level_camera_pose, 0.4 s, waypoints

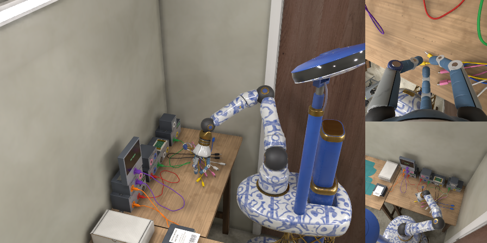R 24 1280 1521, -23 93 -29, 51 37 77, 17, tips 0 -16 146, 14 8 146, -14 8 146. Base. Camera 2189, -2 54 84, 100 4 0
R506820630477593471551537577017t500500500i500500500m500500500 B500500500

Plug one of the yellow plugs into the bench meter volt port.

R506823631479592468552538577017
